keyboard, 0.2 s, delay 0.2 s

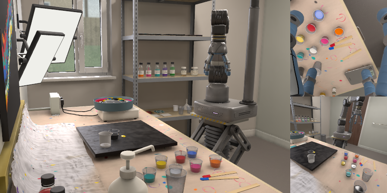R 314 100 1231, 0 100 0, 58 0 -81, 114, tips 0 -64 125, 68 0 124, 0 63 126, -61 0 127. Camera 487, 0 17 99, 100 0 0

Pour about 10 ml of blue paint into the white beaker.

> x22 thumb 0 3 0 index -3 0 0 middle 0 -2 0 ring 9 0 -1
